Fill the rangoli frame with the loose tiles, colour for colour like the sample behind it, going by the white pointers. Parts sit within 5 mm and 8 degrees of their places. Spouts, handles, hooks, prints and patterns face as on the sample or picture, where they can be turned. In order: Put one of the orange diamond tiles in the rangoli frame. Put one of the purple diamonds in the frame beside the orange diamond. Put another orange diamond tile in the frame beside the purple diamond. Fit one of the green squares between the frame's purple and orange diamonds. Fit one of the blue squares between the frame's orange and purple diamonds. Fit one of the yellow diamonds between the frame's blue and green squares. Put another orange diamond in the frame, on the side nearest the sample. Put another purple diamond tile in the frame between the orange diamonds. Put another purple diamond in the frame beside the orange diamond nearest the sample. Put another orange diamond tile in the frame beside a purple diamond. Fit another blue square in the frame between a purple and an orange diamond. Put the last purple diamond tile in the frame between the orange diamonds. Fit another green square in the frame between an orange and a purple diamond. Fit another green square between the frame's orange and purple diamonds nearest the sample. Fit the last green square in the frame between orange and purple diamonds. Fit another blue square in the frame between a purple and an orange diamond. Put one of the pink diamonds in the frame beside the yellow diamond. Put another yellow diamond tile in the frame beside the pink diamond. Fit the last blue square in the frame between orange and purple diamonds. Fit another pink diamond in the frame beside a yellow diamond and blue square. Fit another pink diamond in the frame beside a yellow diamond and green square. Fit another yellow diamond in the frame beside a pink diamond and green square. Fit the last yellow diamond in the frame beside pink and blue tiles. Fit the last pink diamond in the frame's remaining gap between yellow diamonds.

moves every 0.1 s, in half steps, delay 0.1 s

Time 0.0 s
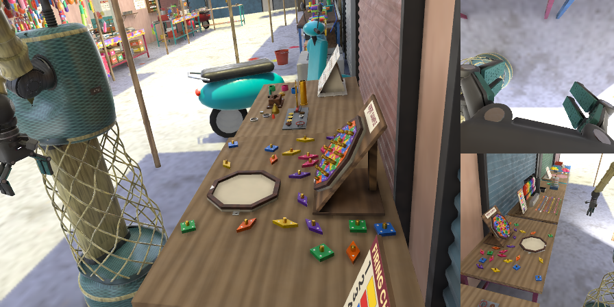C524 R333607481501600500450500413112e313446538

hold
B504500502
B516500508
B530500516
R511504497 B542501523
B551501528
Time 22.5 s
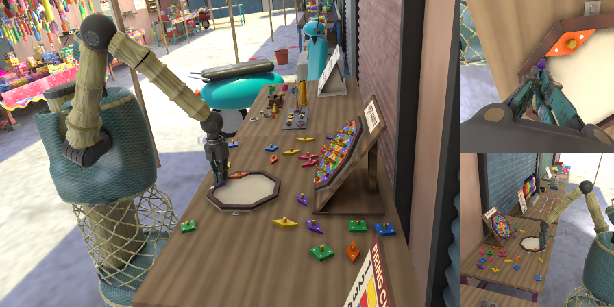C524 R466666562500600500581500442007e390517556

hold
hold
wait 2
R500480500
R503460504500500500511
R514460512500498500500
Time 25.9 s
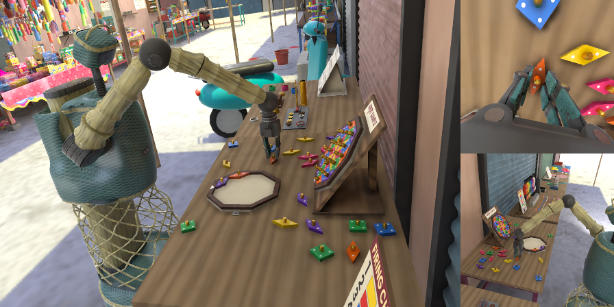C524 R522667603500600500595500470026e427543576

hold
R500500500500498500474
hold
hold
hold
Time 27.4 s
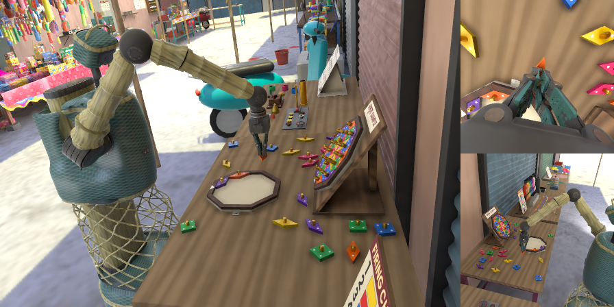C524 R506656587500600500599500483006e410530560

R422500420499484502500
R424498421499484502500
R424498421499486502500e439478445
R424498421499486502500
R424498421499484502500
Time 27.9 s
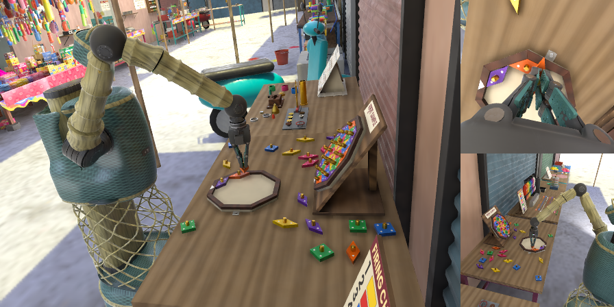C524 R485656566500600500600500497006e393524543

R425498424500484500500
R425498424500486500500
R433500430499486502500
R446504444499486502500
R464516461499490502500
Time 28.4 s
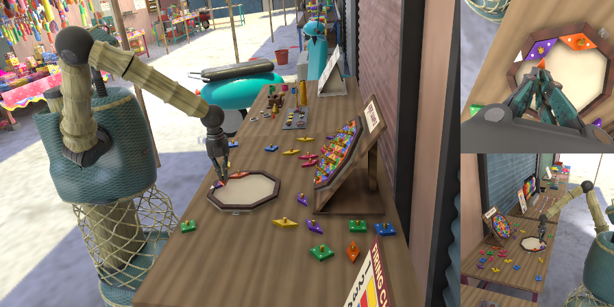C524 R466656546500600501599500511006e375522526

R478524477497494501500
R491524491
R498516499
R500508500500500500500
R500504500
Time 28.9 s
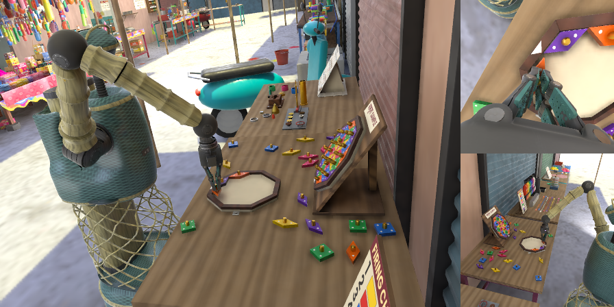C524 R461661541500600500599500516006e375524525

hold
hold
hold
R499500502
R500500504
hold
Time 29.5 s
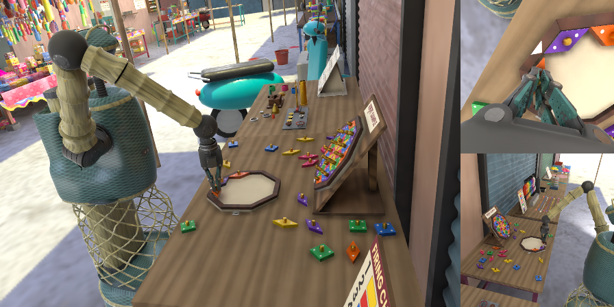C524 R461662542500600500599500516006e376524525

hold
hold
R499504502
R498506504
R498508504500498500500
R497510501
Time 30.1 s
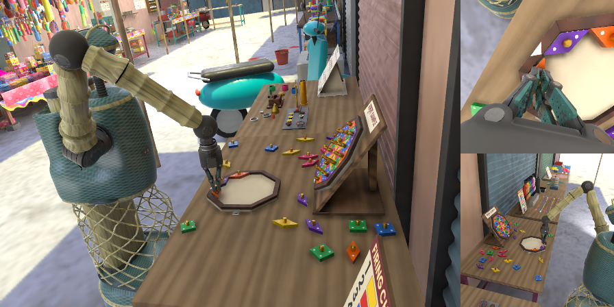C524 R461663542500600500599500516006e376524525

R496510500
R495510502
R496510503
R497508501500500500510
R499504502500500500509
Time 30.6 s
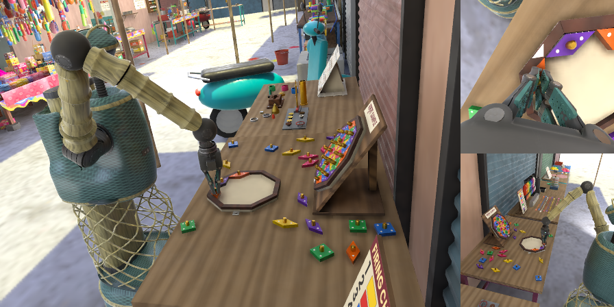C524 R460665542500600500599500516006e378524525

hold
hold
R500496500
R500480500
R499462497500502500511
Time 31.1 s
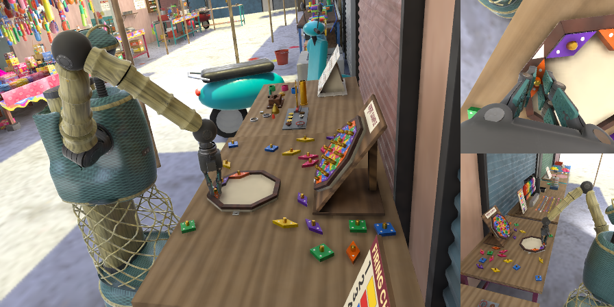C524 R460665542500600500599500516015e377524525

R491460486500508500500
R484470471500516500500
R474486450500526500500
R468496436500530500500
R462500426500532500500
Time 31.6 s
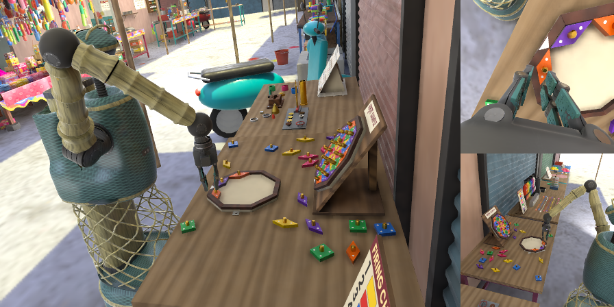C524 R456658534500600500600500501026e367521523

R458500421499534502500
R457498418499534502500
R459498419497532501500
R460498422497532501500
R462500427497532501500
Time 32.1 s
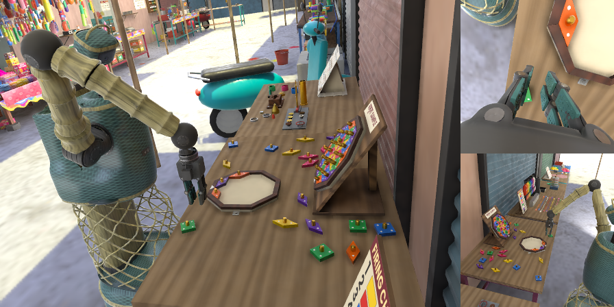C524 R445658512500600501596500471026e356520519

R468500436497530501500
R475502448500528500500
R484514466500522500500
R488526480497516501500
R495522493
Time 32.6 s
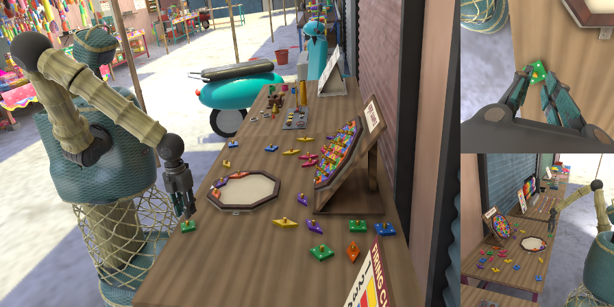C524 R438660498501600501585500447026e354520518

R500512500
R501504503500500500500
hold
hold
R500498500
